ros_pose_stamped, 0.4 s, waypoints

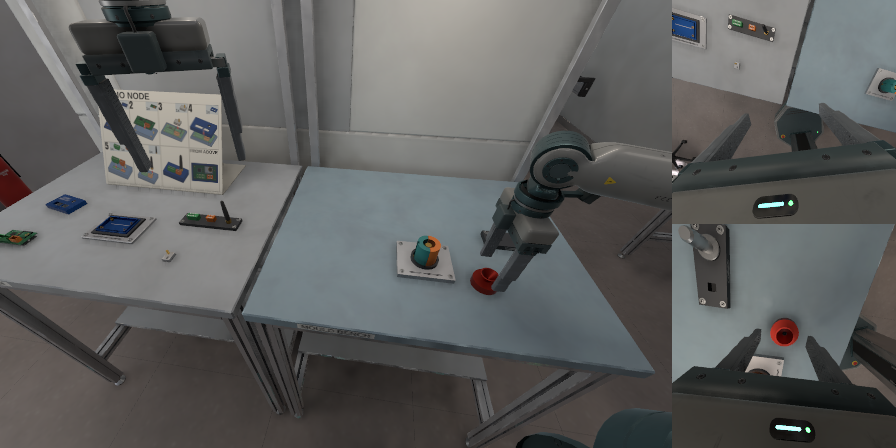R 415 -444 57, 0 0 -100, -92 38 0, 84. L 555 96 321, 0 0 -100, 0 -100 0, 128. Camera 136 -22 519, 72 -18 -67, -25 -97 0
right_pose: {position: {x: 0.4146, y: -0.4442, z: 0.0572}, orientation: {x: -0.556, y: 0.831, z: 0.002, w: 0.000}}
right_gripper: {position: 0.0842}
left_pose: {position: {x: 0.5548, y: 0.0965, z: 0.3211}, orientation: {x: -1.000, y: -0.001, z: 0.001, w: 0.001}}
left_gripper: {position: 0.1280}

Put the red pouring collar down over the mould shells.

right_pose: {position: {x: 0.4137, y: -0.4438, z: 0.0198}, orientation: {x: -0.556, y: 0.831, z: 0.002, w: 0.000}}
left_pose: {position: {x: 0.5541, y: 0.0958, z: 0.3215}, orientation: {x: -1.000, y: -0.001, z: 0.001, w: 0.000}}
